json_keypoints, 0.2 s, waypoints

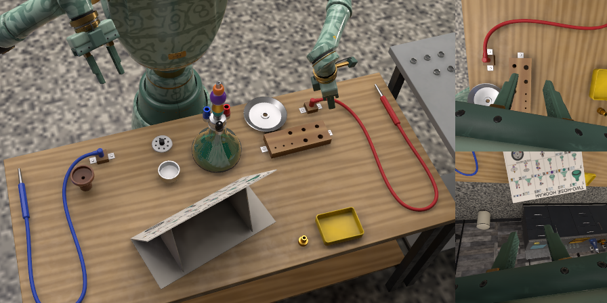R 470 -241 590, 61 21 -76, -33 94 0, 43. L 464 409 252, 5 27 -96, 98 -20 -1, 42. Base. Camera 1459 -292 1719, -51 19 -84, 30 95 3
{"right": {"points": [396.5, -266.7, 681.3, 480.0, -271.0, 589.7, 459.3, -211.9, 589.5]}, "left": {"points": [458.0, 376.5, 367.3, 493.9, 402.4, 251.6, 433.3, 415.0, 252.1]}, "base": [0.0, 0.0, 0.000]}

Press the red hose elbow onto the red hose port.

{"right": {"points": [393.5, -264.4, 682.8, 477.3, -268.9, 591.5, 456.6, -209.8, 591.0]}, "left": {"points": [455.7, 378.3, 367.8, 491.9, 404.0, 252.1, 431.4, 416.6, 252.4]}, "base": [-18.8, 14.6, 0.002]}
